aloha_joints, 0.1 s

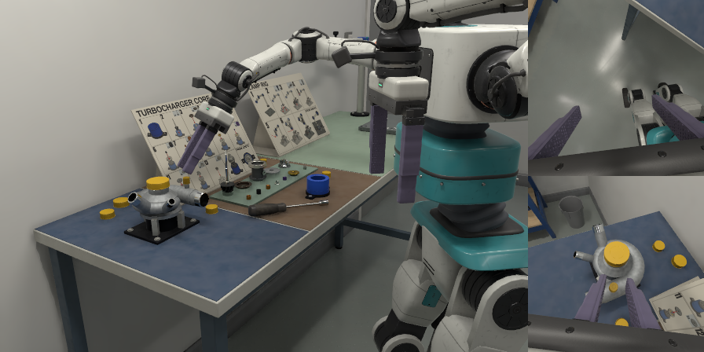R joints 99 44 -108 94 -104 49 37, 635 -185 153, 54 20 -82, 35 -94 0, 35. L joints -10 121 33 139 -55 80 -122, 268 259 250, 0 0 -100, 0 -100 0, 128. Torso joints 385. Base. Camera 524 954 502, -7 -94 -32, -100 8 -3
[-0.178, 2.108, 0.573, 2.433, -0.961, 1.389, -2.131, 1.00, 1.733, 0.770, -1.876, 1.635, -1.822, 0.847, 0.641, 0.27, 0.385, 0.000, 0.000, 0.000]

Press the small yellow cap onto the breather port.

[-0.178, 2.109, 0.574, 2.433, -0.960, 1.388, -2.131, 1.00, 1.794, 0.848, -1.856, 1.705, -1.805, 0.922, 0.666, 0.33, 0.385, 0.000, 0.000, 0.000]
